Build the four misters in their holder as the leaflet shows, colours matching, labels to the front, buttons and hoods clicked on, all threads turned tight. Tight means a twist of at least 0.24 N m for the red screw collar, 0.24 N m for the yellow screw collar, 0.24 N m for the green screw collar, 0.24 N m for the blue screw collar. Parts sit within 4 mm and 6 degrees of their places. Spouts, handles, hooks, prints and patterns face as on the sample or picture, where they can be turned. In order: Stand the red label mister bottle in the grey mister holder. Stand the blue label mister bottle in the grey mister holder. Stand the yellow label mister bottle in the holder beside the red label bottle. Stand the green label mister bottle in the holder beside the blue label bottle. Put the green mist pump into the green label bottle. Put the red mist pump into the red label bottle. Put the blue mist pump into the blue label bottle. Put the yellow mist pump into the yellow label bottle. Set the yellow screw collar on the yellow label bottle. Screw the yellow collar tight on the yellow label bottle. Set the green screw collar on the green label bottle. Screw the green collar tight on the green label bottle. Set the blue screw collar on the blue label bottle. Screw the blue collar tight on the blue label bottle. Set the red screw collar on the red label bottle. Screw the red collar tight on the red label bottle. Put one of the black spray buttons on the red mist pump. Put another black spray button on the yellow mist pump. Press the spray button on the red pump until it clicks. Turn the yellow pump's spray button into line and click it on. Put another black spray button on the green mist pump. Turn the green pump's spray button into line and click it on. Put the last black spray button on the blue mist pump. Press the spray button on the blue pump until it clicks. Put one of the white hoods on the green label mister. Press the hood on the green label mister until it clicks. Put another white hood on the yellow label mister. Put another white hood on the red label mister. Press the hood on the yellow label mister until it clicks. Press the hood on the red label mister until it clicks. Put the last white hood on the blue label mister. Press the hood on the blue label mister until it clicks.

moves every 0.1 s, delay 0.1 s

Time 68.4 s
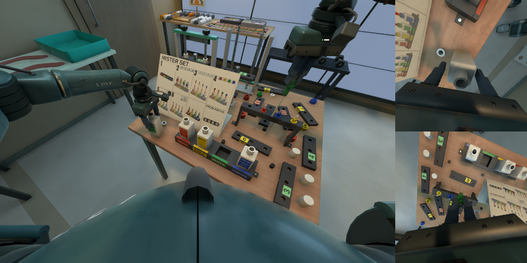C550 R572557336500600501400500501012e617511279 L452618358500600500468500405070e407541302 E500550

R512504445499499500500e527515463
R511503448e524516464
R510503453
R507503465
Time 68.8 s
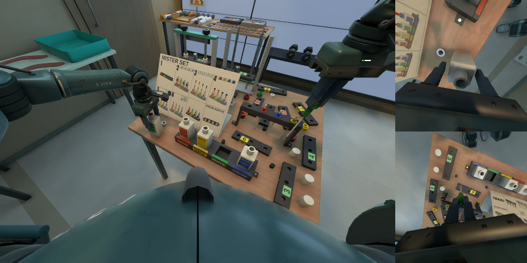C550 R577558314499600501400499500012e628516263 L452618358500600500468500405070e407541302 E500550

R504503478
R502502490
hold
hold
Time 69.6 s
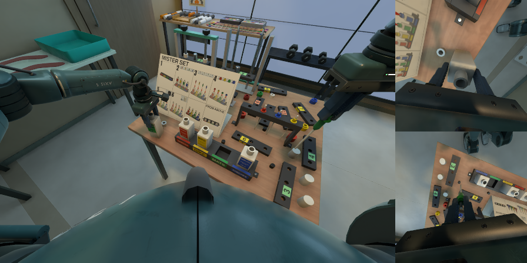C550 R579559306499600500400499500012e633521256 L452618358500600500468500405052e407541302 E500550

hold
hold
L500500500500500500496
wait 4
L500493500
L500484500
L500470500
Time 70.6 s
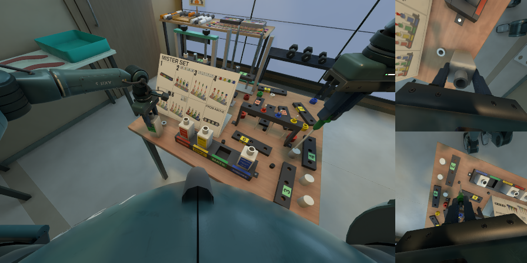C550 R579559306499600500400499500012e633521256 L452617358500600500468500405051e407540302 E500550

L501459499
L504450498e498475497
L507447497e501471497
L517450493500501500500e505474499
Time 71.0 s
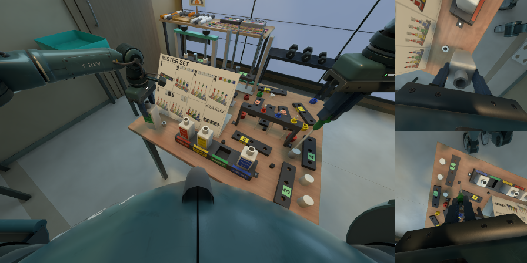C550 R579559306499600500400499500012e633521256 L453599358500600501468501405051e406533301 E500550

L528457488500502500500
L538467483500503500500
L545477480499503500500
L549484479499504500500
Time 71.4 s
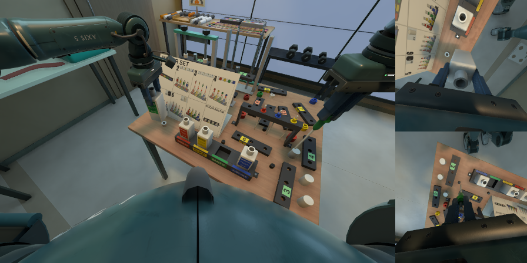C550 R579559306499600500400499500012e633521256 L465582353500600501465501406051e409523301 E500550

L551487479500504500500
L551488479500503500500
L552488478500503500500
L551488478500504500500e535488507
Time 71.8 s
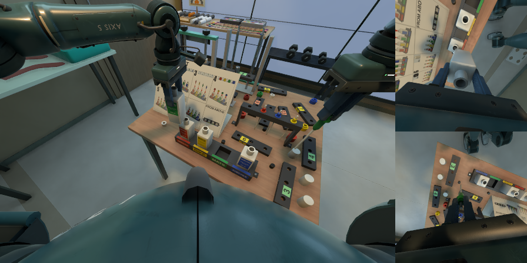C550 R579559306499600500400499500012e633521256 L487577344500600500460500408051e420520305 E500550

L551488478500504500500
L550488478500504499500
L550490479500503499500
L550493478500503500500
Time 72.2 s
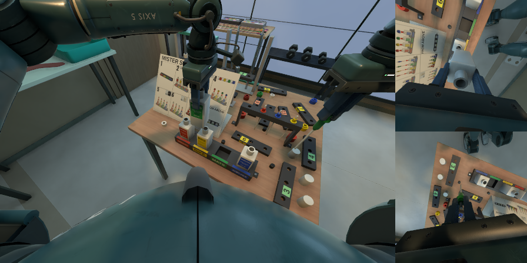C550 R579559306499600500400499500012e632521256 L508572335500600501455501411051e436515308 E500550

L549499479500504500500
L543515482500504500500
L534533486500503499500
L520547493500503499500
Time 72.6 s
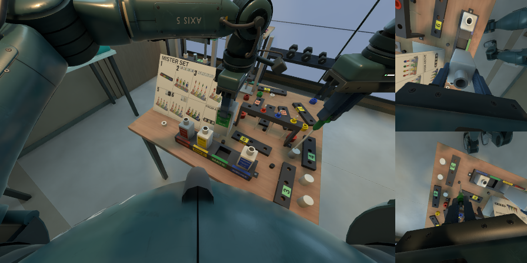C550 R579559306499600500400499500012e632521256 L527575326499600501451500413051e453515308 E500550

L509553497
L502552500500502500500
L500547500e504520503
L500534500500501500500
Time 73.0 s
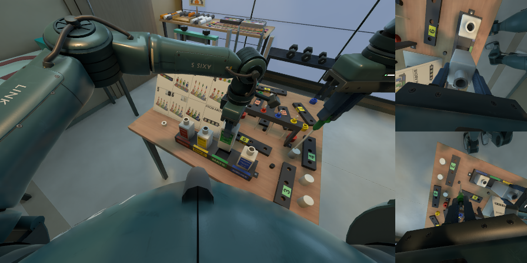C550 R579559306499600500400499500012e633521256 L531596325500600500448500415051e458526310 E500550

L499521501
L499509501
hold
hold
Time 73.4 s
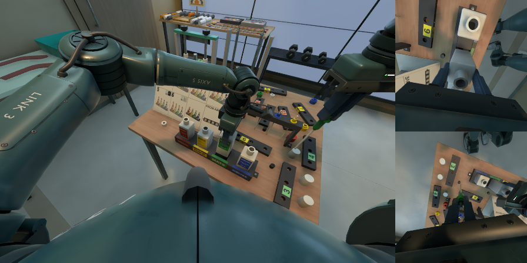C550 R579559306499600500400499500012e633521256 L531604325500600500447500415051e459530311 E500550

hold
L500500500
L500502499
L500506498500501500500
L500509497
L499512498
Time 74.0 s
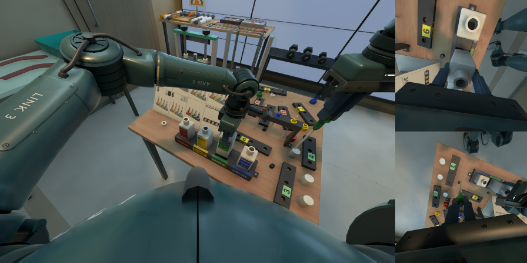C550 R579559306499600500400499500012e633521256 L531605324500600500447500415051e459531311 E500550

L500514500
L500516501
L500517500
L500517500
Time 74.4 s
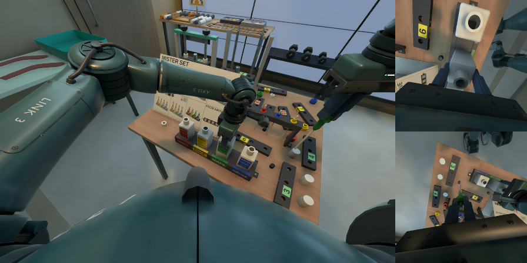C550 R579559306499600500400499500012e633521256 L531611324500600501446501416051e460534311 E500550

L500515500
L500512500
L500507499
hold
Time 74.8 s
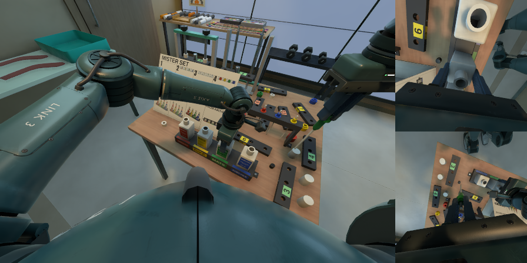C550 R579559306499600500400499500012e633521256 L531617324500600500447500415051e461538311 E500550

hold
L500503500500500500519
hold
hold
hold
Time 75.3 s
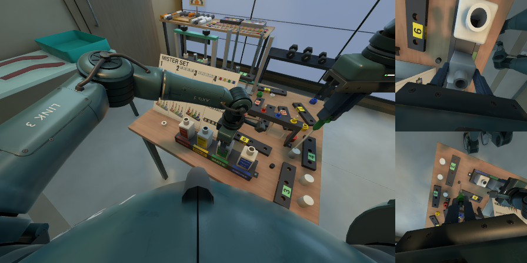C550 R579559306499600500400499500012e633521256 L531617324500600500447500415060e461538311 E500550

hold
hold
L500499500
L500493500
L499485500
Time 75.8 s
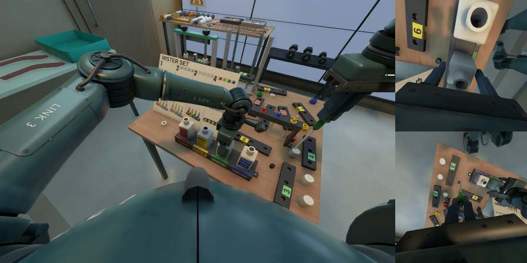C550 R579559306499600500400499500012e633521256 L531617324500600501447501415070e461538311 E500550

L498471499
R499500500 L495460499500501501500
R493501502 L485454498500504500500
R485502505 L474457495500508500500
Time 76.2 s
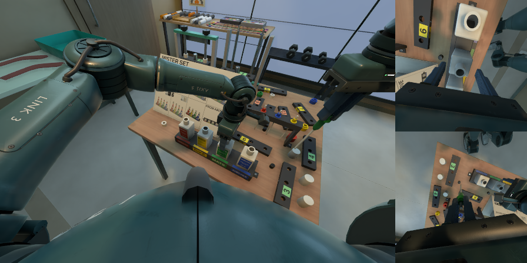C550 R578559306499600500400499500012e632521256 L530606324500600501446501416070e458532311 E500550

R472504511 L460466493500512500500
R461506516 L452478491499514501500
R454509519e473477537 L446489491499515501500
R450509520e467477539 L444495491500515501500e446493490
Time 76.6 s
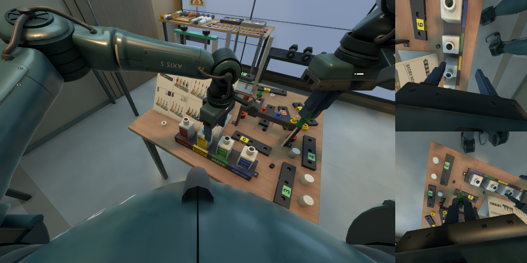C550 R568561310500600500400500500012e627516265 L515592322500600501434501425070e442523311 E500550

R448509521e462480541 L443497490500516501500e445494486
R447508521e460485540 L444496490500516501500
R451508520e460490535 L443496490499516501500
R455508518e462494530 L442497490499516501500
